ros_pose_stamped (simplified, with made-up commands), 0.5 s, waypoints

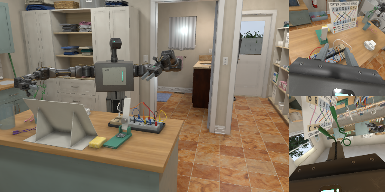R 634 -513 282, 58 81 -8, -81 58 1, 3. L 652 247 341, 41 -74 -54, -87 -49 0, 51. Base. Camera 2264 120 631, -97 7 -25, 7 100 0
right_pose: {position: {x: 0.6344, y: -0.5128, z: 0.2822}, orientation: {x: -0.335, y: 0.655, z: 0.311, w: 0.602}}
right_gripper: {position: 0.0029}
left_pose: {position: {x: 0.6515, y: 0.2467, z: 0.3406}, orientation: {x: 0.755, y: -0.445, z: 0.416, w: 0.243}}
left_gripper: {position: 0.0505}
base: {forward: 0.0000, left: 0.0000, turn_left: 0.000}

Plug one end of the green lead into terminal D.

right_pose: {position: {x: 0.6503, y: -0.3624, z: 0.3546}, orientation: {x: -0.362, y: 0.640, z: 0.337, w: 0.588}}
right_gripper: {position: 0.0035}
left_pose: {position: {x: 0.6753, y: 0.2068, z: 0.3518}, orientation: {x: 0.647, y: -0.630, z: 0.339, w: 0.264}}
left_gripper: {position: 0.0535}
base: {forward: -0.0001, left: 0.0000, turn_left: 0.000}
